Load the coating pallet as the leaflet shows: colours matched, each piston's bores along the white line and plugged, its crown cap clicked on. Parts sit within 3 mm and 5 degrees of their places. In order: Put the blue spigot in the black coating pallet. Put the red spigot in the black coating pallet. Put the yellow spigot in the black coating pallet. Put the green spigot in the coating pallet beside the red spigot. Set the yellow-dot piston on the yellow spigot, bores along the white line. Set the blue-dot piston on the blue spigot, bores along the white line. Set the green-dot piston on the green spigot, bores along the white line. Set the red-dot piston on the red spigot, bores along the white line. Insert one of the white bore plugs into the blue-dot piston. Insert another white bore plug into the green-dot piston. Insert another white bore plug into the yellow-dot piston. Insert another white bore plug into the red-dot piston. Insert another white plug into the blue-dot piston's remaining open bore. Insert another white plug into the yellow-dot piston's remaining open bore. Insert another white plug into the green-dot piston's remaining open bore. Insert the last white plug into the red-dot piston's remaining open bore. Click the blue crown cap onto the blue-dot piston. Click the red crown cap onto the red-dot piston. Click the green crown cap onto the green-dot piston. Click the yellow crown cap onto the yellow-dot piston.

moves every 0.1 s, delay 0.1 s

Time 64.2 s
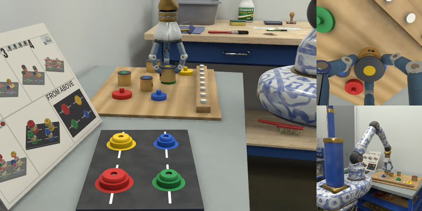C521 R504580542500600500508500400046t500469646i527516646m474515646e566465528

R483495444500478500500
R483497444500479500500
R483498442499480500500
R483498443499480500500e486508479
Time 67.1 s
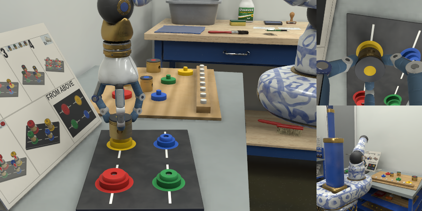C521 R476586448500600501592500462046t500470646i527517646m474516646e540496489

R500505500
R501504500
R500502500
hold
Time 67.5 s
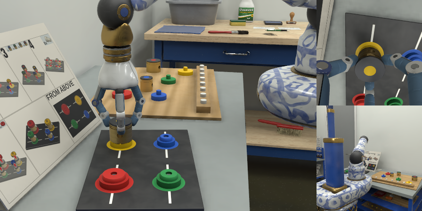C521 R476588448500600501592500462046t500470646i527517646m474516646e540497489

hold
Rt500506498i491495497m508496497
Rt500499500i499500500m501500500
Ri501500500m499500500
Rt500499500i501501500m499501500
R500498500t500498500i501501500m499501500
R500495500t500497500i502501500m498501500
R500488500t500494500i505502500m494503500
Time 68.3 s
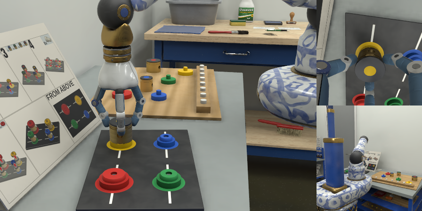C521 R476588448500600501592500462051t500467646i529518647m472517647e540497489

R500480501500501500500
R501467503500507500500t500496500i503501500
R501458507500514500500
R503458518500520499500
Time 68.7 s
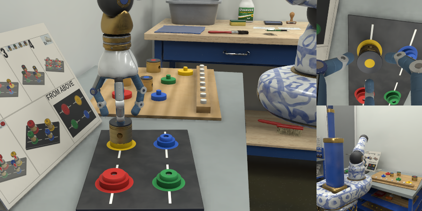C521 R476580448500600501591501458062t500461646i534520647m466520647e542493489

R503466530500525499500
R504476540500528500500
R505484545500528500500
R506490548500527499500
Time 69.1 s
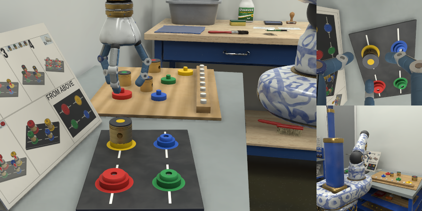C521 R477565459500600500572500430063t500461646i534520647m466520647e547482495

R506495550500526499500
R506498552501525499500
R506499552501525499500
R506501552500525500500
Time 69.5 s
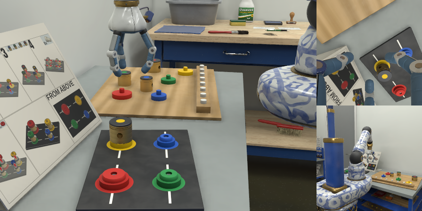C521 R479563480500600500540500408063t500461646i534520647m466520647e553474505

R506503553500524500500e509491514
R506504553500523500500
R506506553501523499500
R507507554501523499500
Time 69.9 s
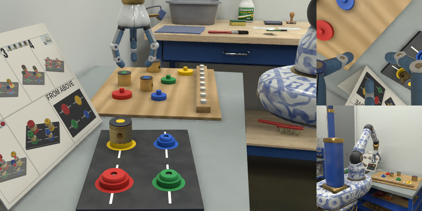C521 R482564502500600499505499400063t500461646i534520647m466520647e557470511

R506509554500522500500
R506511554500522500500
R506513554500522500500
R506516553501521500500
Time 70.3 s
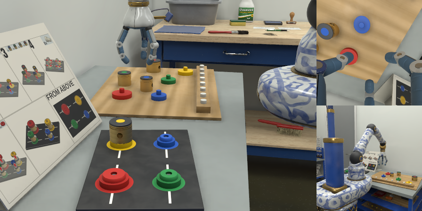C521 R484568525500600499472499404063t500461646i534520647m466520647e557470519

R507520552501521500500
R506525547500520500500
R504528539500517500500
R503528526501512500500
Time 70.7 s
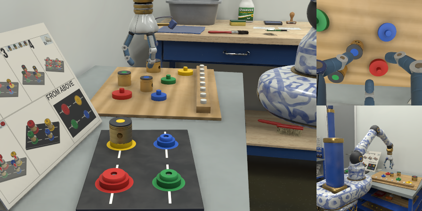C521 R487576547500600499445499417063t500461646i534520647m466520647e555474527

R502524513501508500500
R501514505
R500504501500501501500
R500500500
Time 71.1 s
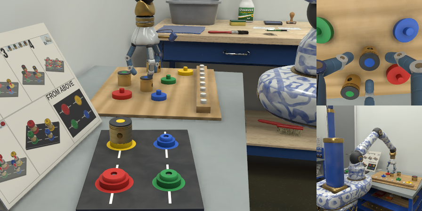C521 R488586554501600499434500425063t500461646i534520647m466520647e551479531

hold
Ri499499500m500499500
R500502499t500504500i495496499m505497499
R501504499501501500500t500501500i499499500m501499500
